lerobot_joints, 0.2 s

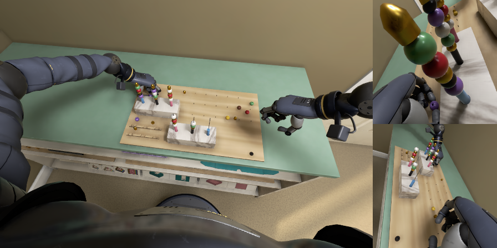R joints 88 78 -100 128 91 -45 -8, 403 -221 162, -6 4 -100, 57 82 -1, 13, tips 17 27 106, 17 67 108, 7 44 74, -10 41 66, -21 39 60. L joints 76 45 -108 68 132 -41 -66, 583 244 7, -7 -3 -100, -43 90 0, 7, tips 17 -31 107, 18 -62 108, 6 -43 74, -10 -40 66, -22 -39 59. Torso joints 715. Base. Head 8 60. Camera 116 10 610, 50 7 -86, 14 -99 0
{"right_j1.pos": 88.3, "right_j2.pos": 78.2, "right_j3.pos": -100.3, "right_j4.pos": 127.8, "right_j5.pos": 91.2, "right_j6.pos": -44.7, "right_j7.pos": -8.1, "right_grip.pos": 14, "right_thumb_x.pos": 17.1, "right_thumb_y.pos": 27.2, "right_thumb_z.pos": 106.3, "right_index_x.pos": 17.2, "right_index_y.pos": 67.0, "right_index_z.pos": 108.0, "right_middle_x.pos": 6.6, "right_middle_y.pos": 43.7, "right_middle_z.pos": 73.7, "right_ring_x.pos": -9.7, "right_ring_y.pos": 40.6, "right_ring_z.pos": 66.2, "right_little_x.pos": -21.0, "right_little_y.pos": 39.1, "right_little_z.pos": 59.6, "left_j1.pos": 76.3, "left_j2.pos": 45.0, "left_j3.pos": -107.7, "left_j4.pos": 68.0, "left_j5.pos": 132.3, "left_j6.pos": -41.0, "left_j7.pos": -65.9, "left_grip.pos": 7, "left_thumb_x.pos": 17.3, "left_thumb_y.pos": -30.6, "left_thumb_z.pos": 106.6, "left_index_x.pos": 17.8, "left_index_y.pos": -61.5, "left_index_z.pos": 108.5, "left_middle_x.pos": 6.3, "left_middle_y.pos": -43.5, "left_middle_z.pos": 74.0, "left_ring_x.pos": -9.6, "left_ring_y.pos": -40.3, "left_ring_z.pos": 65.5, "left_little_x.pos": -21.6, "left_little_y.pos": -38.9, "left_little_z.pos": 59.2, "t1.pos": 714.8, "forward.pos": 0.0, "left.pos": 0.0, "turn_left.pos": 0.0, "pan.pos": 8.2, "tilt.pos": 59.8}

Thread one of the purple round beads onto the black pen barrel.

{"right_j1.pos": 88.2, "right_j2.pos": 78.2, "right_j3.pos": -100.3, "right_j4.pos": 127.8, "right_j5.pos": 91.2, "right_j6.pos": -44.7, "right_j7.pos": -8.1, "right_grip.pos": 14, "right_thumb_x.pos": 17.3, "right_thumb_y.pos": 26.6, "right_thumb_z.pos": 106.3, "right_index_x.pos": 17.0, "right_index_y.pos": 67.0, "right_index_z.pos": 108.0, "right_middle_x.pos": 6.6, "right_middle_y.pos": 43.8, "right_middle_z.pos": 73.9, "right_ring_x.pos": -9.8, "right_ring_y.pos": 40.6, "right_ring_z.pos": 66.2, "right_little_x.pos": -20.7, "right_little_y.pos": 38.6, "right_little_z.pos": 60.1, "left_j1.pos": 76.3, "left_j2.pos": 45.1, "left_j3.pos": -107.7, "left_j4.pos": 68.1, "left_j5.pos": 132.2, "left_j6.pos": -40.9, "left_j7.pos": -66.0, "left_grip.pos": 3, "left_thumb_x.pos": 17.3, "left_thumb_y.pos": -32.6, "left_thumb_z.pos": 106.6, "left_index_x.pos": 18.8, "left_index_y.pos": -55.5, "left_index_z.pos": 108.5, "left_middle_x.pos": 6.3, "left_middle_y.pos": -43.7, "left_middle_z.pos": 74.7, "left_ring_x.pos": -9.6, "left_ring_y.pos": -40.2, "left_ring_z.pos": 64.9, "left_little_x.pos": -21.3, "left_little_y.pos": -39.0, "left_little_z.pos": 58.6, "t1.pos": 714.9, "forward.pos": 0.0, "left.pos": 0.0, "turn_left.pos": 0.0, "pan.pos": 8.2, "tilt.pos": 59.8}
